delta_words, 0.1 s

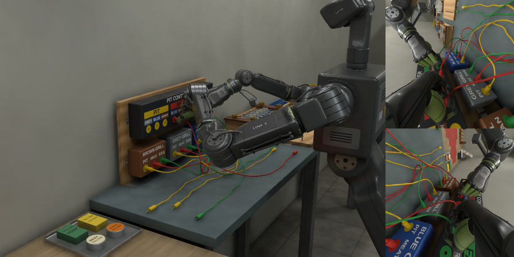R 39 454 1798, -63 67 39, -52 0 -85, 0, tips 18 36 106, 19 53 107, 7 43 72, -10 41 64, -21 39 58. L -46 455 1665, -63 67 38, -52 -1 -85, 0, tips 17 -32 106, 19 -53 108, 7 -43 74, -10 -40 66, -21 -39 60. Base. Camera 653, 0 28 96, 100 0 0

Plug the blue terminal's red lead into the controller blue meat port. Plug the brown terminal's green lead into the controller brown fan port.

R left 6 away 6 tipaway 0t500507497i501493496m500500497r500500497l501501497 L left 6 up 1 away 1 tipaway 0 close 1t501493497i501504496m500500497r500500497l501499497 B500500500
